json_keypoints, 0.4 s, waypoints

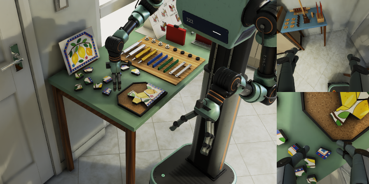R 270 -395 62, 0 0 -100, 52 85 0, 71, tips 0 -44 146, 12 44 147, -12 43 147. L 470 249 299, 71 1 -70, -6 -100 -8, 126, tips 0 75 145, 12 -74 147, -12 -74 147. Base. Camera 1134 708 1130, -53 -57 -63, -74 67 2
{"right": {"points": [270.3, -395.0, 181.6, 246.5, -433.8, 61.7, 293.8, -356.6, 61.6], "thumb": [0.0, -44.1, 145.7], "index": [11.5, 43.6, 146.7], "middle": [-11.5, 43.4, 146.7]}, "left": {"points": [384.4, 248.2, 382.8, 465.3, 176.4, 293.2, 474.6, 321.8, 304.2], "thumb": [0.0, 75.1, 145.4], "index": [11.5, -74.1, 146.5], "middle": [-11.5, -74.1, 146.5]}, "base": [0.0, 0.0, 0.000]}

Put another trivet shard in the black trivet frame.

{"right": {"points": [294.9, -446.6, 183.3, 304.7, -490.4, 63.1, 285.7, -401.5, 63.5], "thumb": [0.0, -44.4, 145.7], "index": [11.5, 44.0, 146.7], "middle": [-11.5, 43.7, 146.8]}, "left": {"points": [385.0, 247.7, 382.9, 465.7, 176.0, 293.1, 475.0, 321.4, 304.2]}}
